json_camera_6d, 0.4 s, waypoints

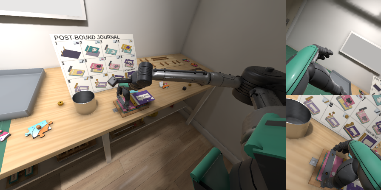R -94 27 541, -19 79 59, -49 -59 64, 90, tips 17 1 125, 22 101 125, 4 109 125, -13 111 120, -29 107 101. L -487 137 -32, 14 -51 85, 82 54 19, 96, tips 15 12 123, 21 -106 124, 4 -106 125, -13 -107 122, -28 -104 102. Base. Head -37 29. Camera 440, 15 -75 -64
{"right": {"position": [-0.094, 0.027, 0.541], "rotation": [-0.850, 0.169, -0.499, -0.493, -0.591, 0.639], "gripper": 0.090, "thumb": [0.017, 0.001, 0.125], "index": [0.022, 0.101, 0.125], "middle": [0.004, 0.109, 0.125], "ring": [-0.013, 0.111, 0.120], "little": [-0.029, 0.107, 0.101]}, "left": {"position": [-0.487, 0.137, -0.032], "rotation": [0.557, -0.666, -0.496, 0.818, 0.543, 0.190], "gripper": 0.096, "thumb": [0.015, 0.012, 0.123], "index": [0.021, -0.106, 0.124], "middle": [0.004, -0.106, 0.125], "ring": [-0.013, -0.107, 0.122], "little": [-0.028, -0.104, 0.102]}, "base": [0.000, 0.000, 0.000], "head": [-0.640, 0.508]}

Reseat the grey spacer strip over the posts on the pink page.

{"right": {"position": [-0.095, 0.034, 0.548], "rotation": [-0.850, 0.169, -0.499, -0.493, -0.592, 0.638], "gripper": 0.075, "thumb": [0.018, 0.011, 0.126], "index": [0.021, 0.093, 0.127], "middle": [0.004, 0.109, 0.125], "ring": [-0.013, 0.112, 0.121], "little": [-0.029, 0.107, 0.101]}, "left": {"position": [-0.487, 0.137, -0.032], "rotation": [0.557, -0.666, -0.496, 0.818, 0.543, 0.190], "gripper": 0.096, "thumb": [0.015, 0.012, 0.123], "index": [0.021, -0.106, 0.124], "middle": [0.004, -0.106, 0.125], "ring": [-0.013, -0.107, 0.122], "little": [-0.028, -0.104, 0.102]}, "base": [0.000, 0.000, 0.000], "head": [-0.640, 0.508]}
